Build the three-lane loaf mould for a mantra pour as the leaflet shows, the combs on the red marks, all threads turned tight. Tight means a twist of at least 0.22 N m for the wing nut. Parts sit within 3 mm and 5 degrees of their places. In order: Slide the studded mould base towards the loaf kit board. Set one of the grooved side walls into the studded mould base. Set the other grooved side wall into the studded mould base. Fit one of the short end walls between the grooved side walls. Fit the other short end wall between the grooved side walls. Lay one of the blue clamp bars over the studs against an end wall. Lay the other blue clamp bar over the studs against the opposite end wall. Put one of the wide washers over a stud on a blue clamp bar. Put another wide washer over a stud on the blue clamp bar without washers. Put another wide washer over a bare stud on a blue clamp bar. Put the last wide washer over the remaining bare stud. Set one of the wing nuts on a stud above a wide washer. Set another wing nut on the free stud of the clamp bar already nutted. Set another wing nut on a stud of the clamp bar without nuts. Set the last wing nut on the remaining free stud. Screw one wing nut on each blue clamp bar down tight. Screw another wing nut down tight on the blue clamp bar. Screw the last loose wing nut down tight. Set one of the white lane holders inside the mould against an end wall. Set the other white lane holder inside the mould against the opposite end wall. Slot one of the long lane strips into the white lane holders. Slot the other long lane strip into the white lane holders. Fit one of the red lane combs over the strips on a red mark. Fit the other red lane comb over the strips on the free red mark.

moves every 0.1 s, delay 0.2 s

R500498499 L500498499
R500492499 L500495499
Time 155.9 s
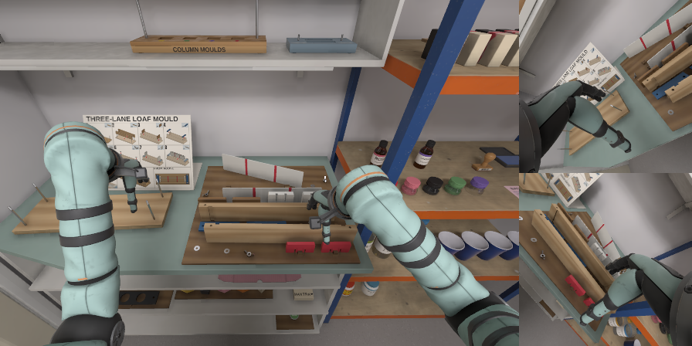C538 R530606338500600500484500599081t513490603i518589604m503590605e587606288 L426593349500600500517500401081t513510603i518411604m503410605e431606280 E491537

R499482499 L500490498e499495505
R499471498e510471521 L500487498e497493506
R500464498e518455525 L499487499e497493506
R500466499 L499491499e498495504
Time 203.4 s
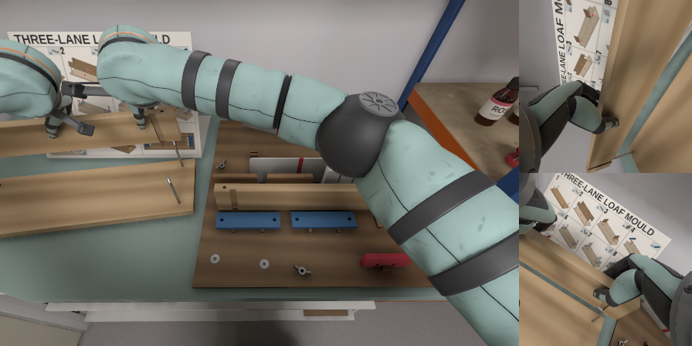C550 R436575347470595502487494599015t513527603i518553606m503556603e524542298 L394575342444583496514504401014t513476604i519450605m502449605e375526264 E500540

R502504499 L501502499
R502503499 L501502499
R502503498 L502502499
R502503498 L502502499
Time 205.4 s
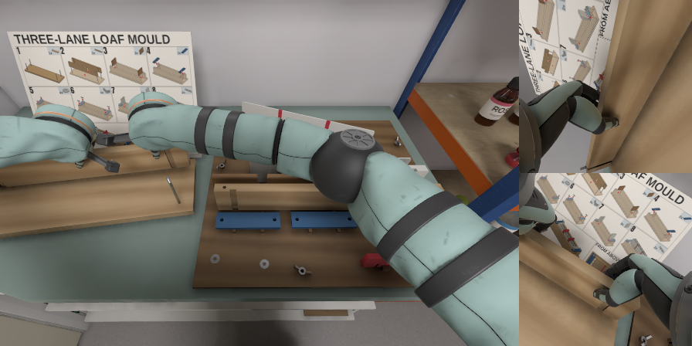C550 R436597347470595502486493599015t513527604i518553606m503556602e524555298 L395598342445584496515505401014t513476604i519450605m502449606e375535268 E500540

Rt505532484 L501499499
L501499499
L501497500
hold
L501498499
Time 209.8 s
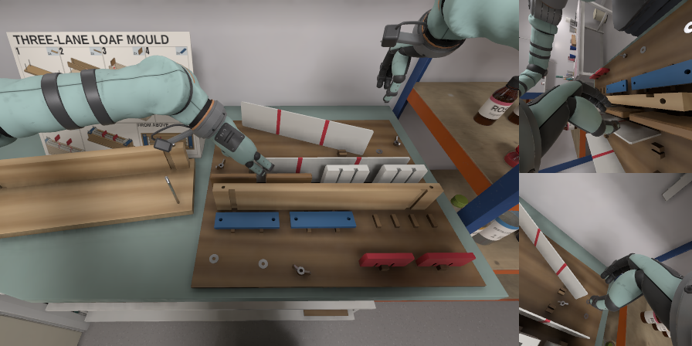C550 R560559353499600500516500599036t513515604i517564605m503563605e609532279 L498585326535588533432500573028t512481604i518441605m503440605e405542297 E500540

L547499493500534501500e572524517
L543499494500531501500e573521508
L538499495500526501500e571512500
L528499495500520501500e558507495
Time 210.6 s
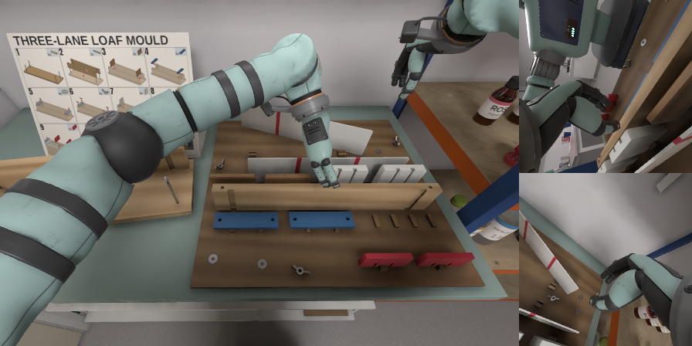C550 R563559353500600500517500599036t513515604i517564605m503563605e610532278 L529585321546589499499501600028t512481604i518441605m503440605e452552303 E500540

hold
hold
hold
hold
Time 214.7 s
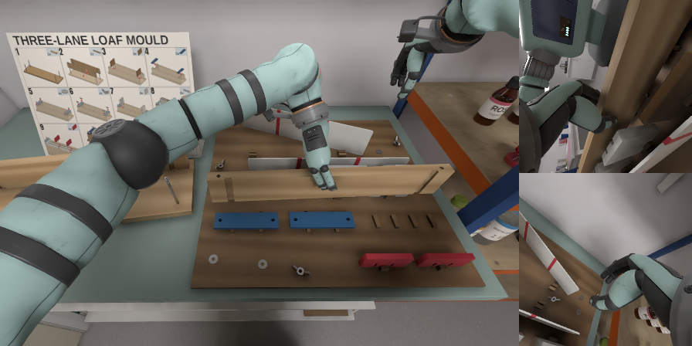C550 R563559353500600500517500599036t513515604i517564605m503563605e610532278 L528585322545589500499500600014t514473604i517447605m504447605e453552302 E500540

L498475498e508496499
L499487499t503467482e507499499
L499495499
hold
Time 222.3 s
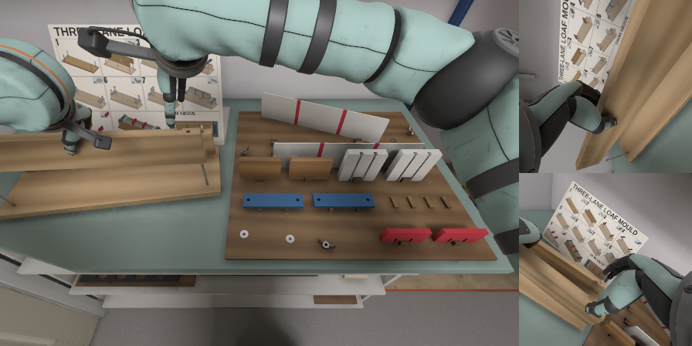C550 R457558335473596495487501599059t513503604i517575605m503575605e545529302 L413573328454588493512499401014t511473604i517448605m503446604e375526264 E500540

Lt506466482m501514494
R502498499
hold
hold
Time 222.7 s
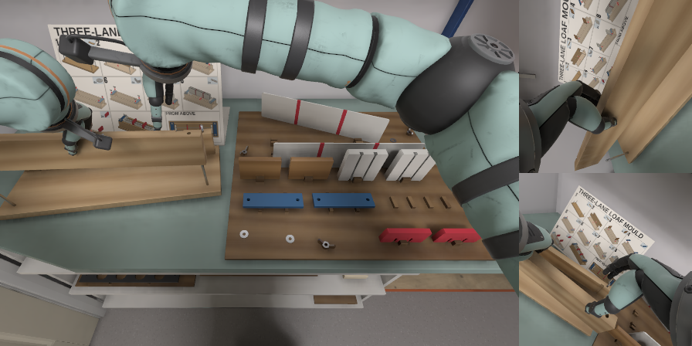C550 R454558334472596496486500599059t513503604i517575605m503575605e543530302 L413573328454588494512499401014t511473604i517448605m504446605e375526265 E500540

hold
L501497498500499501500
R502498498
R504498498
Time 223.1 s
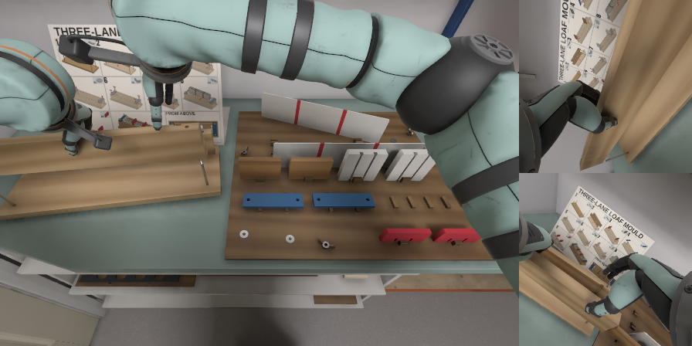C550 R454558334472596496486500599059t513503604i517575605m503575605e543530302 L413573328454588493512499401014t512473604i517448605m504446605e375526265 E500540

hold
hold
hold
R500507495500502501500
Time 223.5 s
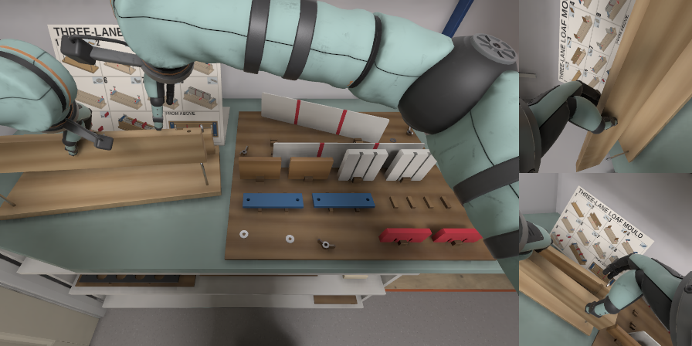C550 R454558334472596496486500599059t513503604i517575605m503575605e544530302 L413573328453588493513499401014t512473604i517448605m504447605e375526265 E500540

R499517492500504501500
R500520493
R500519496500501500500
R501518498500501500500
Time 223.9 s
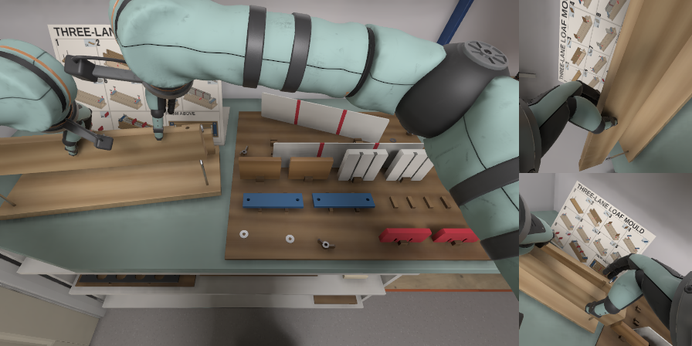C550 R454565332471596497489500599059t513503604i517575605m503575605e544533303 L413573328453588493513499401014t512473604i517448605m504447605e375526265 E500540

R501515498
R501507498
hold
R502499499
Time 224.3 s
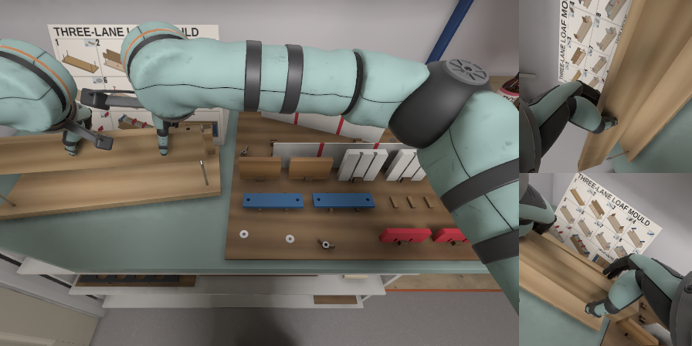C550 R453571332471596497490500600059t513503604i517575605m503575605e544536303 L413573328453588493513499401014t512473604i517448605m504447605e375526265 E500540

Rt500505500i500497500m500497500
Rt500507500i500495500m500495500
Ri500495500 L502497499t506466482i499522490m499514493
Rt500506500i500495500m500495500
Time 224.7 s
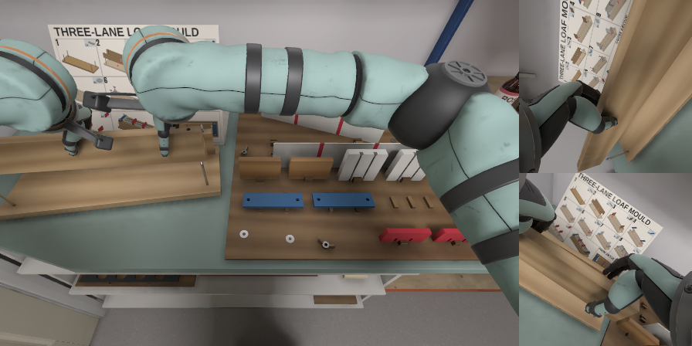C550 R454572332471596497490500600054t513506604i517573605m503573605e544537304 L413573328453588493513499401014t512473604i517448605m504447605e375526265 E500540

R501498498t500505500i500495500m500495500
Ri500495500m500495500
Rt500504500i500495500m500495500 Li496521490
Rt500503500i500495500m500495500
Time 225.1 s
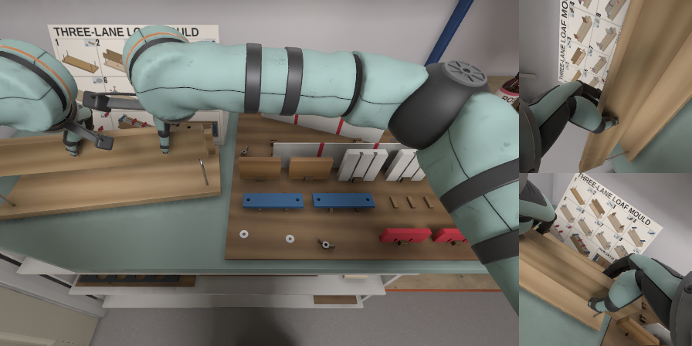C550 R454572332471596497490500600042t513513604i517567605m503567605e544536303 L413573328453588493513499401014t514474604i521448605m502447605e375526265 E500540

Rt500504500i500495500m500495500
Rt500504500i500495500m500495500
Ri500495500m500495500
Rt500503500i500495500m500495500
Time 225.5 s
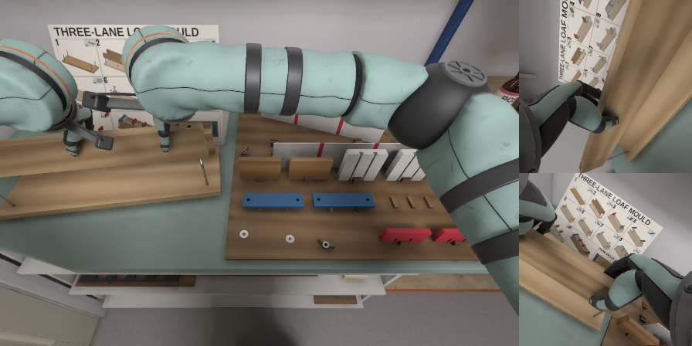C550 R454572332471596497490500600032t513516604i517561605m503561605e544536303 L413573328453588493513499401014t514474604i520448605m502447604e375526265 E500540

Rt500503500i500495500m500495500
Rt500503500i500495500m500495500
Rt500503500i500495500m500495500
Rt500504500i500495500m500495500
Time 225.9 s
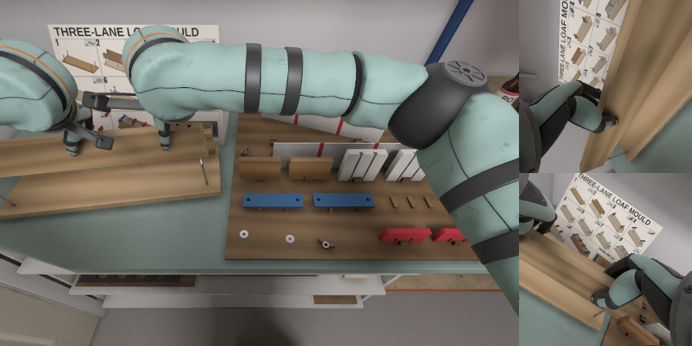C550 R454572332471596497490500600024t513519604i517556605m503556605e544536303 L413573328453588493513499401014t514474604i520448605m502447604e375526265 E500540

Ri500495500m500495500
Rt500501500i500498500m500495500
Rt500507498i500495498m500498499
Rt502522492i500486494m500494496
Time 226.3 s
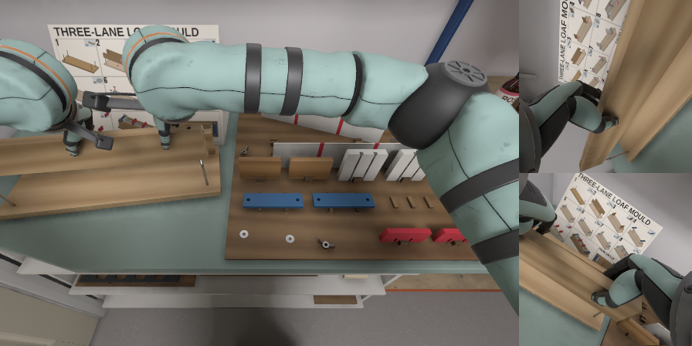C550 R454572332471596497490500600017t513521605i517551606m503551606e544536303 L413573328453588493513499401014t514474604i520448605m502447605e375526265 E500540

Rt504535484i499478489m500490494
Rt504536482i499477488m501488494
Rt504536482i498476487m501487494
Ri498475487
Lt503465481m502514493
hold
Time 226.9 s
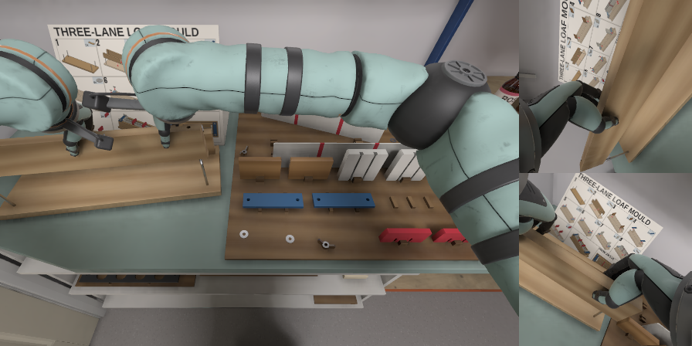C550 R454572332471596497490500600014t513524604i518550605m504550605e544536303 L413573328453588493513499401014t514474604i520448605m502447605e375526265 E500540

hold
R502501501501498501500 L502498499501499501500
R502504504501497502500 L503499500501497502500
R502504504501497503500 L503500500501497502500
R502503504501497502500 L503500500501497502500
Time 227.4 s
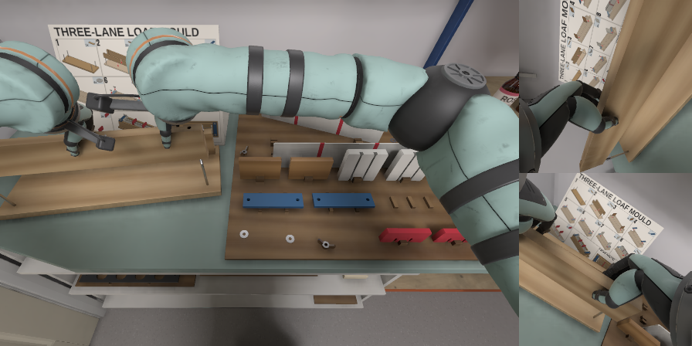C550 R454573333470595497488499599014t513524604i518550605m504550605e545538304 L413573328452588493515500401014t513474604i520448605m502447605e376526266 E500540

hold
R501499499
Li496522489
hold
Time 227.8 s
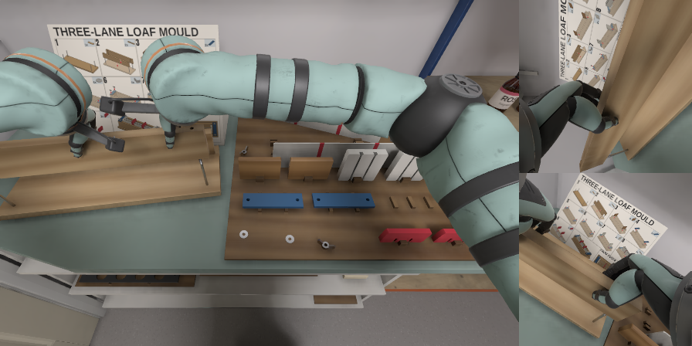C550 R454574335468595497485499599014t513524604i518550605m504550605e546540304 L413574328451587492518501402014t513474604i520448605m502447605e377526267 E500540

hold
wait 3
L503497498
hold
hold
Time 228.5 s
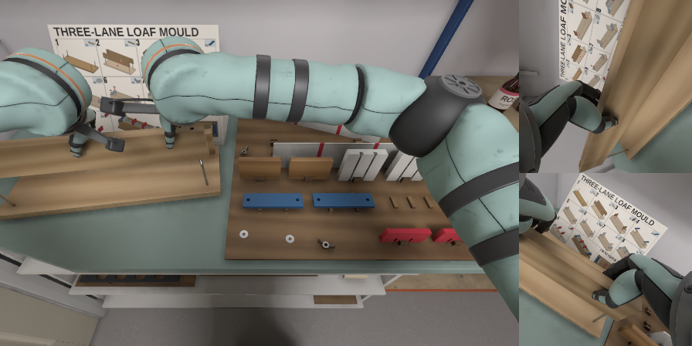C550 R454574335468595497485498599014t513524604i518550605m504550605e546540304 L413574328451587492517501402014t513474604i519448605m502447605e377526268 E500540

R501498498
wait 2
R501500498 L502499499
R500503498 L502501499
R500504498499501500500 L501502499499501500500
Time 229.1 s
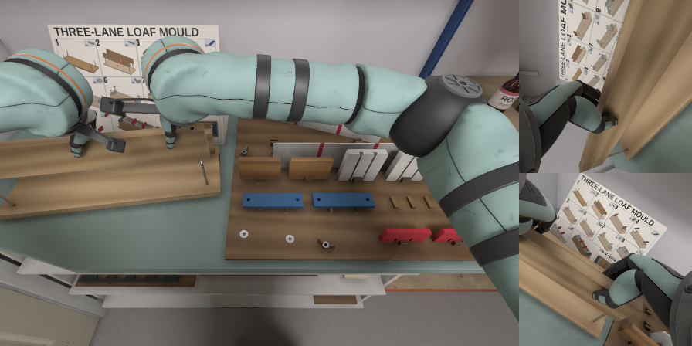C550 R454575335468595497485498599014t513524604i518550605m504550605e546540304 L414575328451587492517501402014t513474604i519448605m502447605e377526268 E500540

R500504498 L501502499
R501504498t505536482 L502502499
R501504498 L502502499
R501504498 L502502499
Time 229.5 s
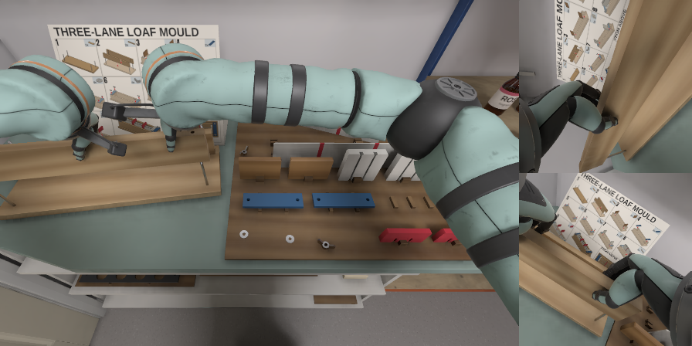C550 R454577334468595496486499599014t513524604i518550605m504550605e546541304 L413577328451587492517500401014t513474604i519448605m502447605e377527268 E500540

R501504499 L502503499
R501504499 L502503499
R501504498 L502502499
R501504498 L502502498
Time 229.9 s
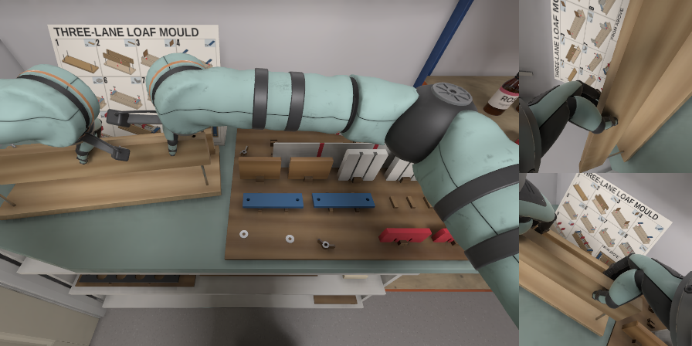C550 R454580334468595496486499599014t513524604i518550605m504550605e546543304 L413580328451587492517500401014t513474604i519448605m502447605e377528269 E500540

R501502498 L502501498t503465481m502515492
L502499499
hold
hold
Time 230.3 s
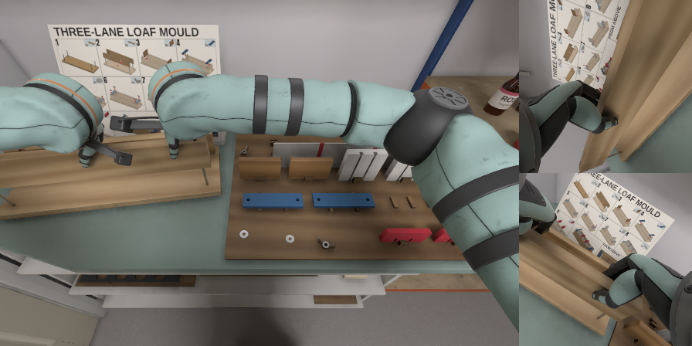C550 R454581334468595496486499599014t513524604i518550605m504550605e546544304 L413581328451587492517500401014t513474604i519448605m503447604e377529269 E500540

R501509499 L502507499
R501519499 L502517499
R501523499 L502522499500500500500
R501525499t506536481 L502523499
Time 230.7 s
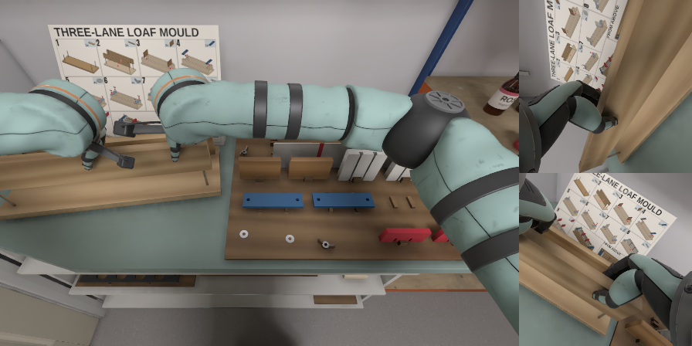C550 R454584335468595496486499599014t513524604i518550605m504550605e546546305 L413584328451587492517500401014t513474604i519448605m503447604e377530270 E500540

R500523498 L502521499
R501520498501499500500 L502519499
R501514499 L502513499
R501508499 L502507499
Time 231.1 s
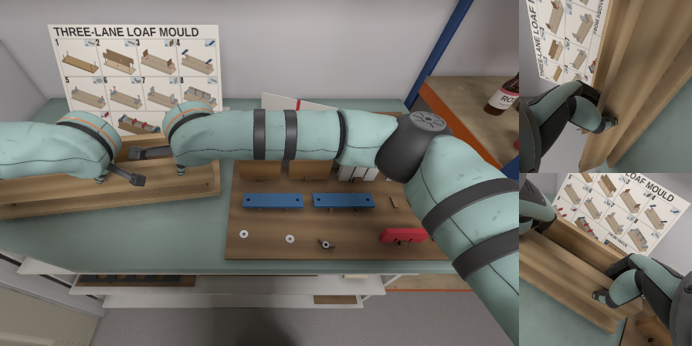C550 R454596334468595496486499599014t513524604i518550605m504551605e546554304 L414596328451587492517500401014t512474604i519448604m503447604e377536272 E500540

R501503498 L502502499
hold
Lt504465481m501514493
hold
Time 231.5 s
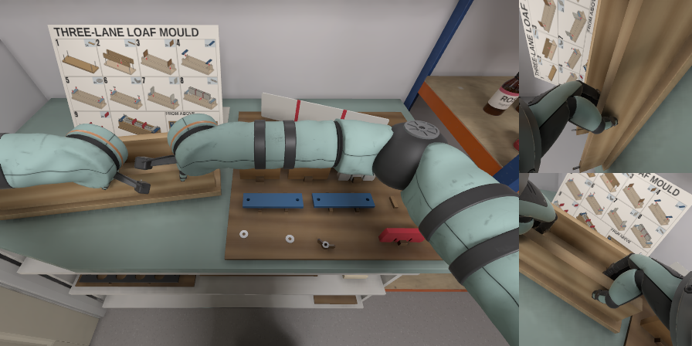C550 R454599334468595497486499599014t514524604i518550605m504550605e546556304 L413599328451587492517500401014t512474604i519448604m503447604e377537273 E500540

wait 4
Rt504532486i498478490m500489495 L501498499t503469485i498519492m500511495
Rt502514496i499491497m500495498 Lt501486495i499508497m500505498
Rt500499500i500501500m500501500 Lt500501500i501500500m500499500
Lt500501500i502499500
Rt500499500i500502500m500502500 Lt500501500i501498500m500498500
Rt500499500i500502500m500502500 Lt500501500i500498500m500498500
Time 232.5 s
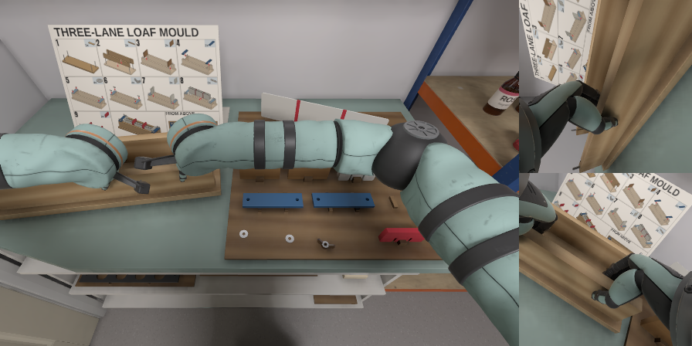C550 R454599334468595496485499599017t514522604i518551605m503551605e546556304 L413599328451587492517500401017t512476604i518447605m505446605e377537273 E500540

R501499500t500497500i500505500m500505500 Lt500504500i500496500m500495500
Rt500491500i500511500m500510500 Lt501510499i500490500m500491500
R501498499t500491500m500510500 Lt501509500i499492501m499493501
Rt499495500 Lt500505500
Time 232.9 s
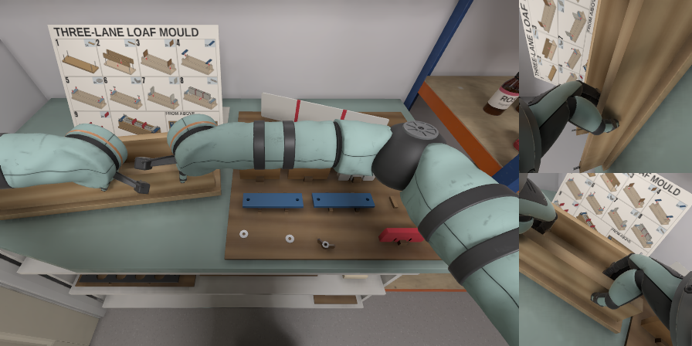C550 R453599335468595496485499599023t513520604i518555605m503555605e546556304 L413599328451587492517500401023t512479604i519444605m505443605e377537273 E500540

Rt499500500
hold
hold
R501488499
R502476499
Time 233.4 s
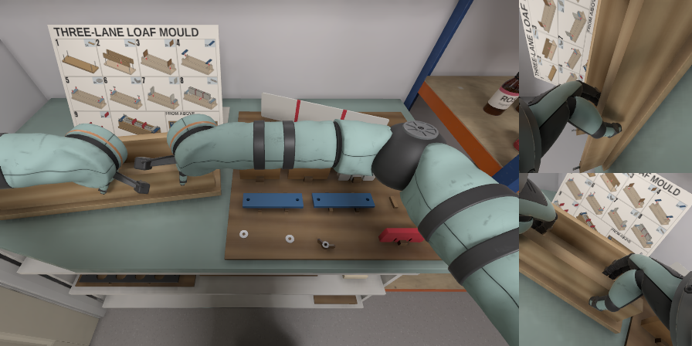C550 R453599334468595496486499599037t513514604i518564605m503564605e546556304 L413599328451587492517500401036t512485604i518436606m504437605e377537273 E500540

R510463498500501499500
R520453497500502498500
R538458495500503497500
R554469493500505496500
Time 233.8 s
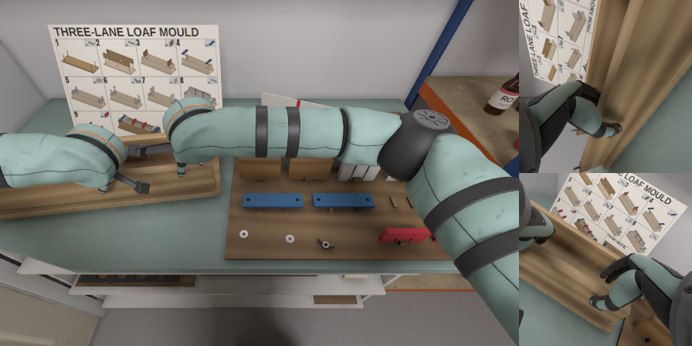C550 R456587334469595497487499599036t513515604i518564605m503564605e549547305 L413599328451587492517500401036t512485604i518436606m504437605e377537272 E500540

R563477493500505495500
R566481493500505493500
R565482493499506493500
R565482493499506493500
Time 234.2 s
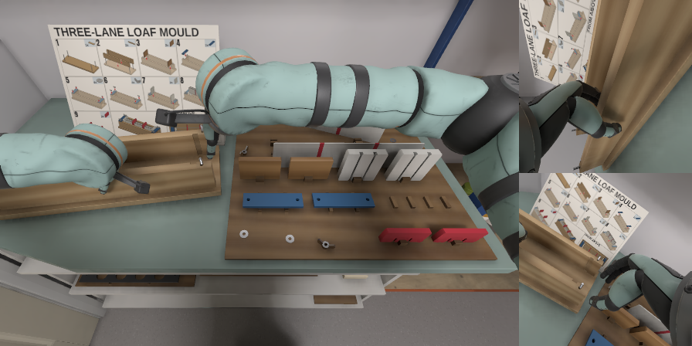C550 R480575332475597500493498600036t512515604i518564605m503564605e570537303 L413599328451587492517500401036t512485604i518436606m504437605e377537273 E500540

R565482493499506493500
R566482493499506494500
R566482493499506494500
R566482493499505493500
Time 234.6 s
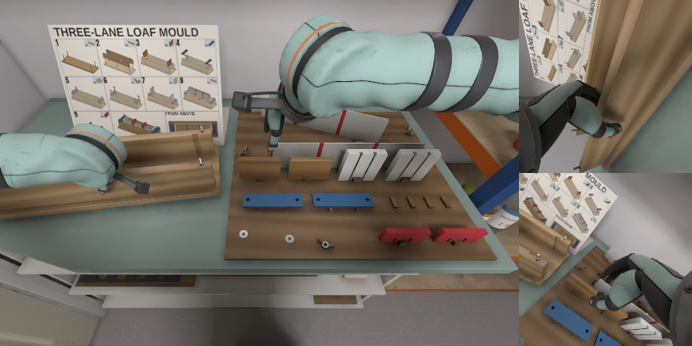C550 R508567330484599501502499600036t512515604i518564605m503564605e592529293 L413599328451587492517500401036t512485604i518436606m504437605e377537272 E500540

R565482493498505493500
R564482493498506494500
R560483494499506494500 L500499499
R554485494499505494500
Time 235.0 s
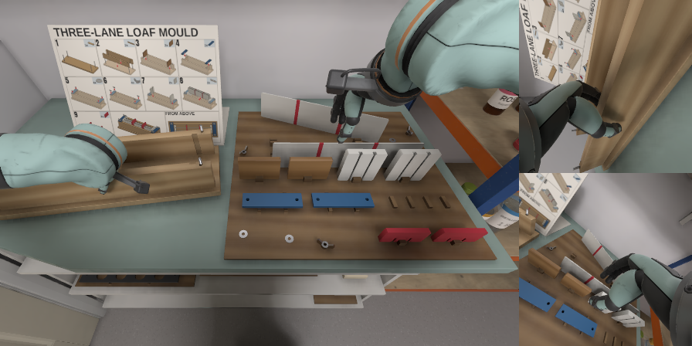C550 R533561328491600501509500600036t512515604i518564605m503564605e606525280 L413599328451587492517500401036t512485604i518436606m504437605e376537273 E500540

R542488495499504495500
R529492497 L500498499
R515496498500501498500 L500489500
R505498499 L502477500501500499500t500498500i500503500m500502500
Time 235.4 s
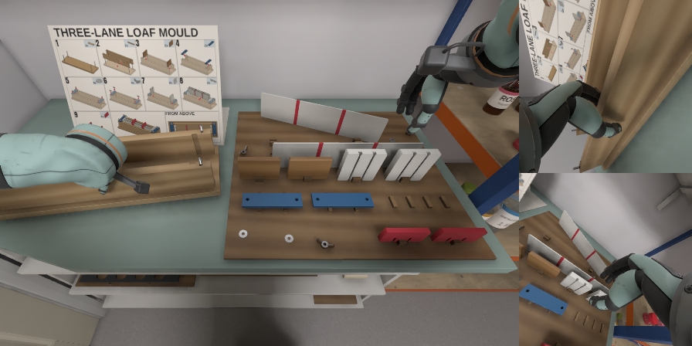C550 R556555326498600501516500599036t512515604i518564605m503564605e617523265 L413599329451587492517500401036t512485604i518436606m504437605e376538273 E500540

L509464500501500498500t501495499i500504499m500502499
L519455502500501497500t500499500i500502500m500502500
L536460506501502494500t500495499i500504499m500502499
L552473509501503491500t501488498i500508498m500504499
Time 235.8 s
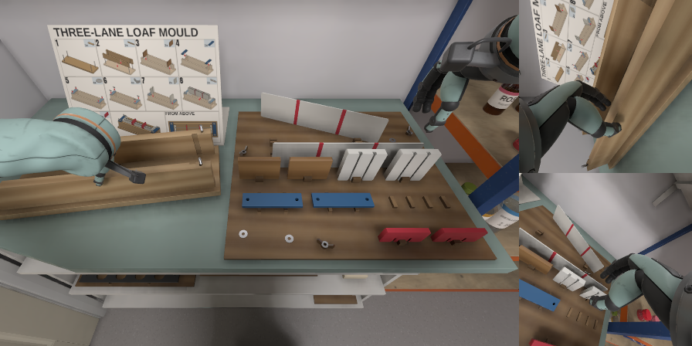C550 R560554325500600500517500599036t512515604i518564605m503564605e619523262 L416587329453588493516501401031t513483604i518439605m504438605e378531272 E500540

L560485510501504489500t500500501i500501500m499500500
L563494511501504488500t500503501i500497501m500499501
L563498510501504488500
L563499510502504488500
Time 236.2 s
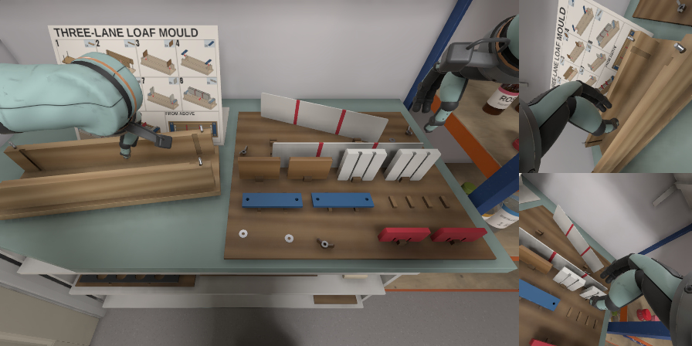C550 R560554326500600500517500598036t512515604i518564605m503564605e618523262 L436578333463593495512500401021t513476603i518445604m504441604e386528282 E500540

L563498510502504488500
L563499510501504487500
L563501511501504487500
L560503511501504488500
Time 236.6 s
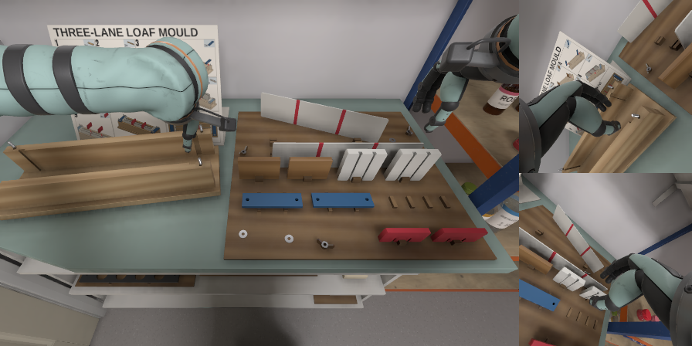C550 R560554325500600500517500598036t512515604i518564605m503564605e618523262 L468578339482598499506500400030t513482604i518440606m504439606e407530296 E500540

L549514508501504490500
L534527505501503493500
L518529503501501495500
L506524501
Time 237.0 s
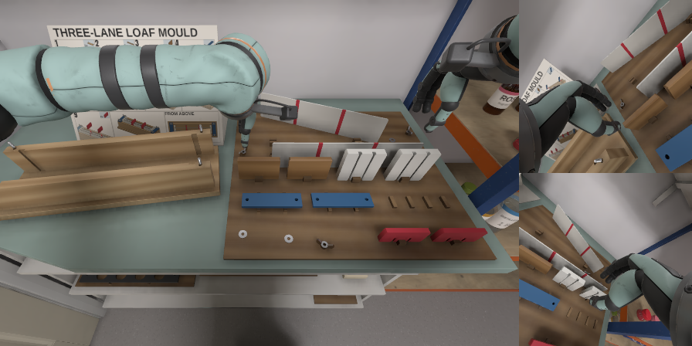C550 R560554325500600500517500598036t512515604i518564605m503564605e618523262 L491581343496600499501499400030t513482604i518440606m504439606e419535302 E500540

L500514499
hold
hold
L499499499
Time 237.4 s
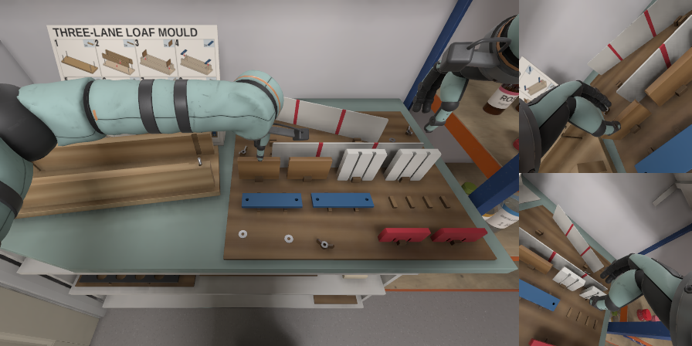C550 R560554325500600500517500598036t512515604i518564605m503564605e618523261 L496591344500600500500500400030t513482604i518440606m504439606e423542303 E500540

hold
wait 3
R498498498 L498499499
R497498499 L497499500
hold
